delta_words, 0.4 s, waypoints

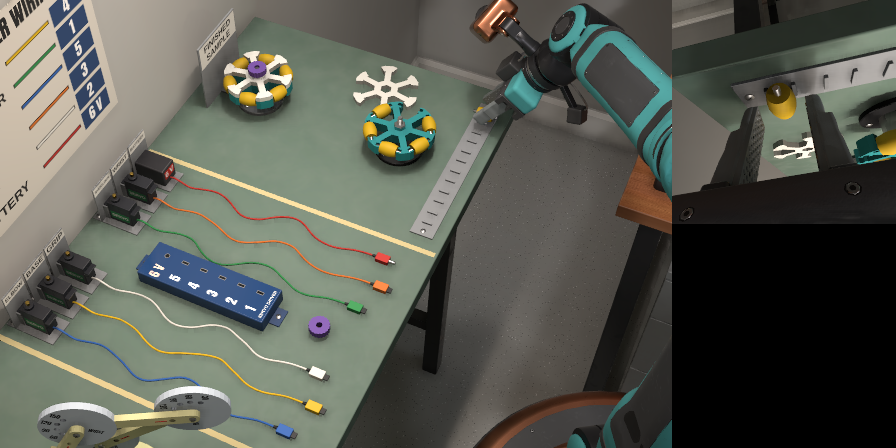R 214 1134 1138, -52 82 25, -44 0 -90, 34. Camera 1164, -2 78 62, 100 2 0

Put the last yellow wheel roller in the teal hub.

R down 3
